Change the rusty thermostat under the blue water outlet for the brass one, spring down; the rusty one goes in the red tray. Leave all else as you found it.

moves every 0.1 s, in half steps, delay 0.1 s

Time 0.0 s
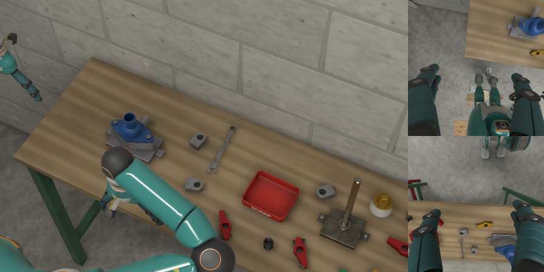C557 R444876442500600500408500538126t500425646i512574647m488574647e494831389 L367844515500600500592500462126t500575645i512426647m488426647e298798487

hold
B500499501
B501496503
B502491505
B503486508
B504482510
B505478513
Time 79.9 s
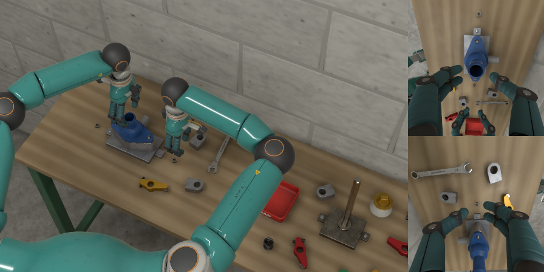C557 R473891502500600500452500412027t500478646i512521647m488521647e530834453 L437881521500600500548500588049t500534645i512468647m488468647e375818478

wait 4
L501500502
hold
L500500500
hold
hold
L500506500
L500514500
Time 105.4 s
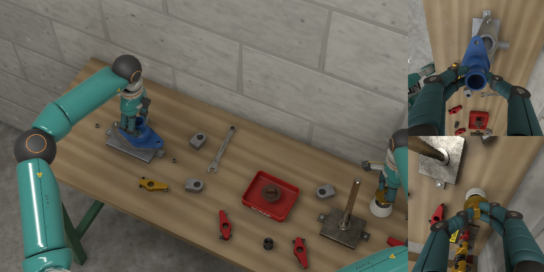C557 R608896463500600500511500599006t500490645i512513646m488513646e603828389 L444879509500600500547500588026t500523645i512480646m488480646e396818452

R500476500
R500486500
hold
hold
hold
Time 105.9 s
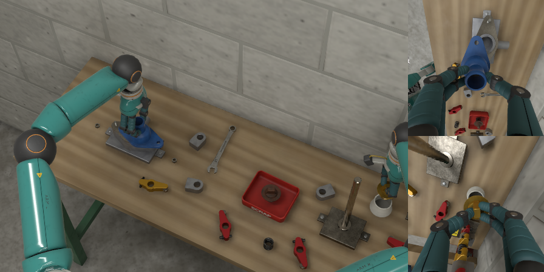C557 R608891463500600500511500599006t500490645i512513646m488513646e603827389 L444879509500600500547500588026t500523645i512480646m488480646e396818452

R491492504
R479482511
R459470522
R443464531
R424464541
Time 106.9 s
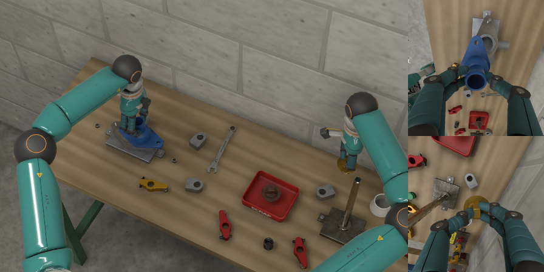C557 R576879480500600500505500600006t500490645i512513646m488513646e593825409 L444879509500600500547500588026t500523645i512480646m488480646e396818452

R391502525500456500500
R391504520500444500500e458500550
R397506518500432500500e457498547
R400506516503424501500
R405506517501418502500
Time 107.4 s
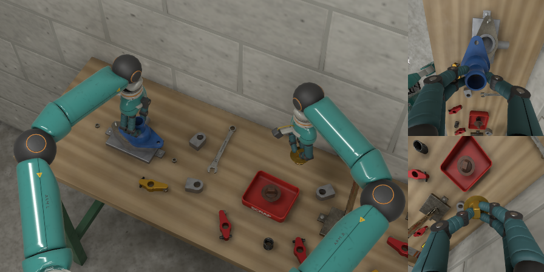C557 R547880486500600500456500590006t500490645i512513646m488513646e581826422 L444879509500600500547500588026t500523645i512480646m488480646e396818452

R408504518500414500500
R409506517500412500500
R409506515500410500500e443504539
R410506514502410499500e441500536 Lm500521492
R409504515502410499500
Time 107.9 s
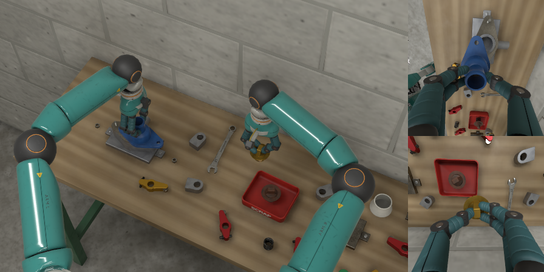C557 R521882491500600500404500528006t500490645i512513646m488513646e566828433 L444879509500600500547500588026t500523645i512480646m488480646e396818452

R409506517500410500500
R409504517500410500500
R409506515500408500500
R410506514502410499500e422502522
R419504513503420501500
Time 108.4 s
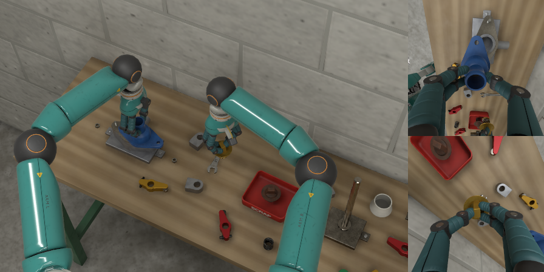C557 R496884495500600500416500446006t500490645i512513646m488513646e545831442 L444879509500600500547500588026t500523645i512480646m488480646e396818452

R431502512500432500500
R452502510500452500500
R470502506500470500500
R486502504502484499500
R496500500
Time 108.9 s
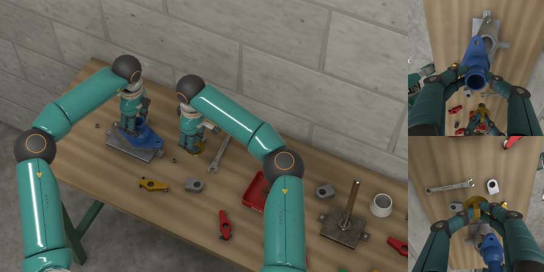C557 R483885498500600500449500414006t500490645i512513646m488513646e534832444 L444879509500600500547500588026t500523645i512480646m488480646e396818452

R502498499501500502500
R502498499
B500501500
B501503500
B503508500
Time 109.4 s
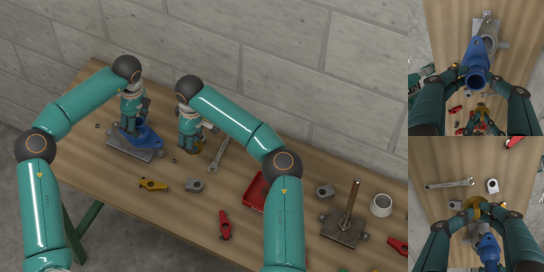C557 R482884498499600500452500412006t500490645i512513646m488513646e533832444 L444879509500600500547500588026t500523645i512480646m488480646e395818452

Rm500479490 B506514500
R496502502499500498500 B508519500
B510524500
B512528501
B513531501
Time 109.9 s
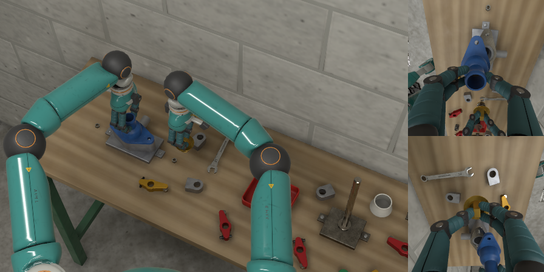C557 R473885503500600500452500412006t500490645i512513646m488513646e522832450 L435879514500600500547500588026t500523645i512480646m488480646e385818458

B513534500
B514535500
B514535500
B514535500
B514534500
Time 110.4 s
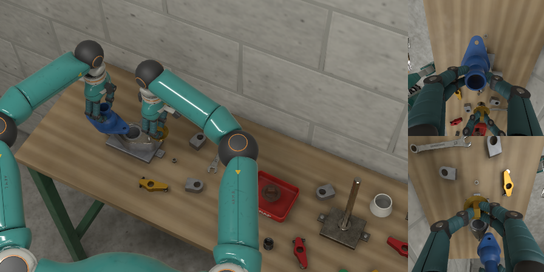C557 R454885513500600500452500412006t500490645i512513646m488513646e504832460 L417879524500600500547500588026t500523645i512480646m488480646e367818467

B513532501
B512529501
R502498499 B510525500
Rt500524486i500478489 B508520500
B506515500
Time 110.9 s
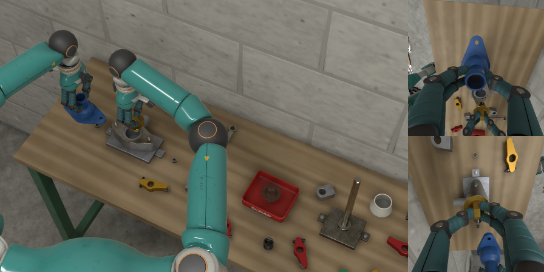C557 R439885521500600500452500412006t500490645i512513646m488513646e489832467 L401879532500600500547500588026t500523645i512480646m488480646e352818475

B504509500
B502504500
hold
hold
hold
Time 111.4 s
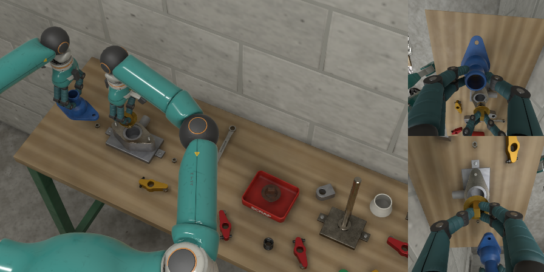C557 R436885523500600500452500412006t500490645i512513646m488513646e487832469 L398879534500600500547500588026t500523645i512480646m488480646e350818476

hold
R502500499
R504498498
R504498498
R506498498
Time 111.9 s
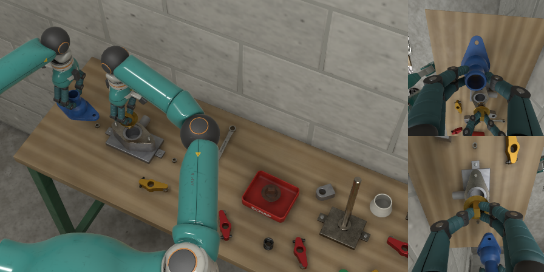C557 R436884522500600500452500412006t500490645i512513646m488513646e488832469 L398879534500600500547500588026t500523645i512480646m488480646e350818476

hold
R504498498
hold
hold
R500500500
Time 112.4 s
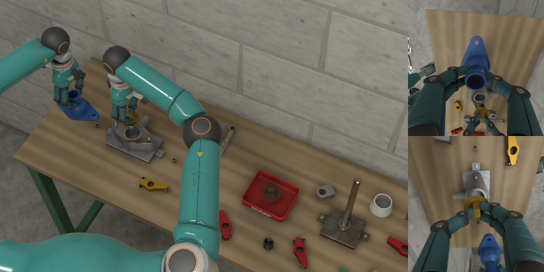C557 R437884522500600500452500412006t500490645i512513646m488513646e489832468 L398879534500600500547500588026t500523645i512480646m488480646e350818476

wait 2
R500506500 Lt500472487i500520492
R499512498
R499520498
R499528498
R498536496
R501540497t500524487m500478489
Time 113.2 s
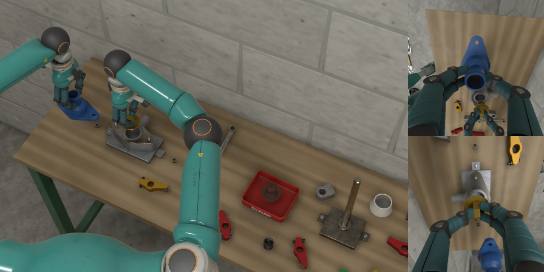C557 R437890522500600500452500412006t500490645i512513646m488513646e490836469 L398879534500600500547500588026t500523645i512480646m488479646e350818476

R502536499
R500530500
R499522498
R500512500
R500504500
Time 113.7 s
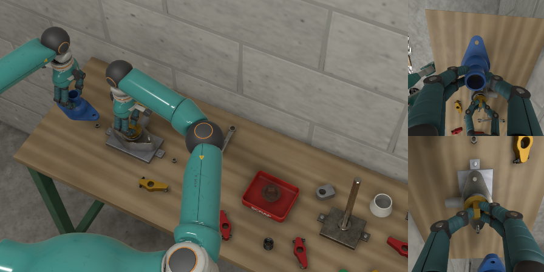C557 R437898522500600500452500412006t500490645i512512646m488513646e490840469 L398879534500600500547500588026t500523645i512480646m488479646e350818476

R500502500
hold
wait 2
R500502500
R502504499
R502506499
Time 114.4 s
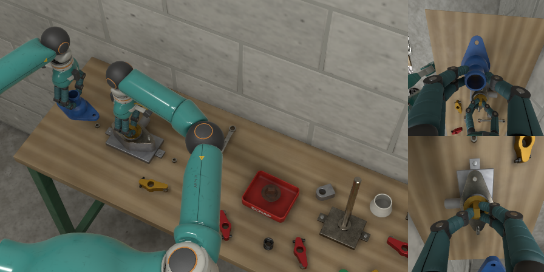C557 R437899522500600500452500412006t500490645i512512646m488513646e490840469 L398879534500600500547500588026t500523645i512480646m488479646e350818476

R500504500
R499506498
R500506500
R500506500
R500506500
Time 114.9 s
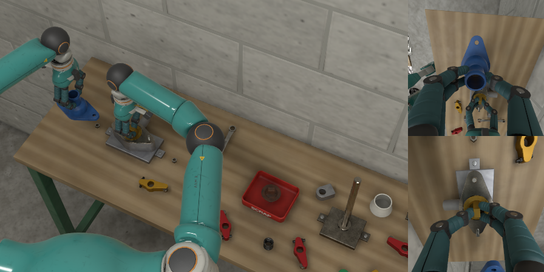C557 R437900522500600500452500412006t500490645i512512646m488513646e490841469 L398879534500600500547500588026t500523645i512480646m488479646e350818476

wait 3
Rt500515493i500487495m500487495
Rt500501501i500501501m500500501
Rt500470507i500524507m500524507
R500506500t500448504i500546504m500546504
Rt500449501i500555500m500554500
